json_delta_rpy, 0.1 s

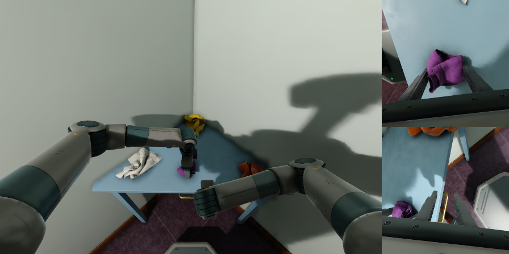R 383 -87 841, 36 -15 -92, -93 -3 -36, 44. L 533 16 814, 0 0 -100, 100 -2 0, 84. Base. Head 0 49. Camera 134 -1 1597, 66 0 -75, 0 -100 0

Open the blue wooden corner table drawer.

{"right": {"position": {"x": -0.8, "y": 12.5, "z": -10.5}, "rotation": {"roll": -0.9, "pitch": -3.0, "yaw": -0.7}, "grip": 0.31}}
